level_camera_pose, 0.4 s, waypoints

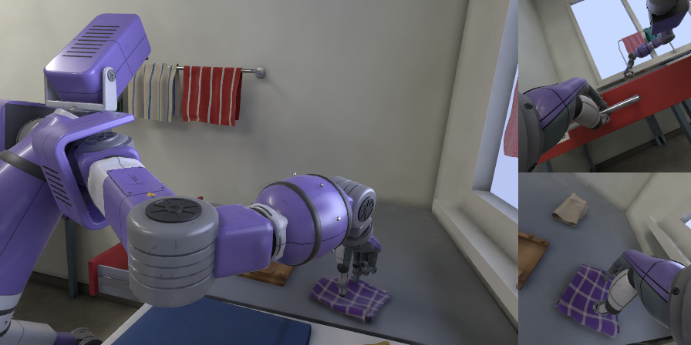R 202 343 600, 0 100 0, 62 0 78, 31, tips 15 15 124, 15 78 125, 6 44 75, -10 41 66. L -346 460 1066, 64 62 -46, -62 77 17, 0, tips 14 -45 123, 21 -55 125, 4 -51 123, -12 -48 120. Base. Camera 1157, 1 21 98, 100 -6 0
R551586400500600500562500578031t500500500i500500500m500500500r500500500 L414615516564562454438577517000t500500500i500500500m500500500r500500500 B500500500

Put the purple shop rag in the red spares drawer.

R551590400500600500562500578031 L413615516564562454438577518000t502484493i499509497m501502500
